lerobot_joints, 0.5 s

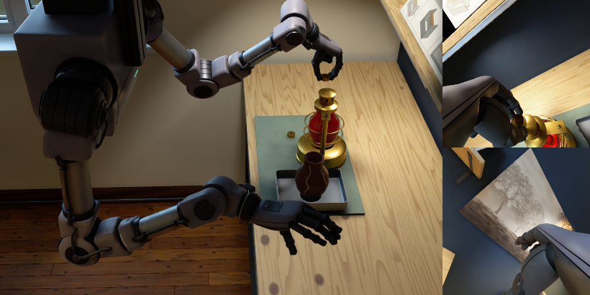R joints -11 2 130 156 42 -163, 505 -221 301, 65 -26 -72, 72 -12 69, 96, tips 15 -12 123, 26 105 124, 5 106 125, -16 106 122, -40 102 103. L joints 23 22 109 10 -96 22, 545 408 325, -1 -1 -100, -94 -35 1, 19, tips 15 -28 124, 22 -61 125, 5 -62 125, -12 -42 56, -28 -39 51. Torso joints 571. Base. Camera 430 -1086 1230, -10 78 -62, 99 11 -2
{"right_j1.pos": -11.0, "right_j2.pos": 2.1, "right_j3.pos": 130.4, "right_j4.pos": 155.7, "right_j5.pos": 42.2, "right_j6.pos": -162.7, "right_grip.pos": 100, "right_thumb_x.pos": 15.0, "right_thumb_y.pos": -12.0, "right_thumb_z.pos": 123.1, "right_index_x.pos": 25.9, "right_index_y.pos": 105.4, "right_index_z.pos": 124.4, "right_middle_x.pos": 5.0, "right_middle_y.pos": 106.3, "right_middle_z.pos": 125.3, "right_ring_x.pos": -16.1, "right_ring_y.pos": 106.2, "right_ring_z.pos": 121.7, "right_little_x.pos": -39.7, "right_little_y.pos": 102.0, "right_little_z.pos": 103.2, "left_j1.pos": 22.6, "left_j2.pos": 22.3, "left_j3.pos": 108.6, "left_j4.pos": 10.2, "left_j5.pos": -96.4, "left_j6.pos": 22.5, "left_grip.pos": 20, "left_thumb_x.pos": 15.1, "left_thumb_y.pos": -28.0, "left_thumb_z.pos": 123.8, "left_index_x.pos": 21.7, "left_index_y.pos": -61.1, "left_index_z.pos": 125.0, "left_middle_x.pos": 5.0, "left_middle_y.pos": -62.4, "left_middle_z.pos": 125.3, "left_ring_x.pos": -11.7, "left_ring_y.pos": -42.2, "left_ring_z.pos": 55.7, "left_little_x.pos": -27.6, "left_little_y.pos": -39.4, "left_little_z.pos": 51.1, "t1.pos": 571.4, "forward.pos": 0.0, "left.pos": 0.0, "turn_left.pos": 0.0}

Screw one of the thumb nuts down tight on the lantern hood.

{"right_j1.pos": -11.0, "right_j2.pos": 2.3, "right_j3.pos": 130.4, "right_j4.pos": 155.9, "right_j5.pos": 42.2, "right_j6.pos": -162.6, "right_grip.pos": 100, "right_thumb_x.pos": 15.0, "right_thumb_y.pos": -12.0, "right_thumb_z.pos": 123.1, "right_index_x.pos": 25.9, "right_index_y.pos": 105.4, "right_index_z.pos": 124.4, "right_middle_x.pos": 5.0, "right_middle_y.pos": 106.3, "right_middle_z.pos": 125.3, "right_ring_x.pos": -16.1, "right_ring_y.pos": 106.2, "right_ring_z.pos": 121.8, "right_little_x.pos": -39.7, "right_little_y.pos": 102.0, "right_little_z.pos": 103.2, "left_j1.pos": 18.0, "left_j2.pos": 11.6, "left_j3.pos": 103.0, "left_j4.pos": 1.4, "left_j5.pos": -85.4, "left_j6.pos": 16.7, "left_grip.pos": 4, "left_thumb_x.pos": 16.2, "left_thumb_y.pos": -43.1, "left_thumb_z.pos": 119.3, "left_index_x.pos": 20.8, "left_index_y.pos": -54.4, "left_index_z.pos": 122.1, "left_middle_x.pos": 5.0, "left_middle_y.pos": -53.7, "left_middle_z.pos": 121.9, "left_ring_x.pos": -11.6, "left_ring_y.pos": -42.3, "left_ring_z.pos": 55.6, "left_little_x.pos": -27.2, "left_little_y.pos": -39.1, "left_little_z.pos": 51.9, "t1.pos": 571.6, "forward.pos": 0.1, "left.pos": 0.1, "turn_left.pos": 0.0}
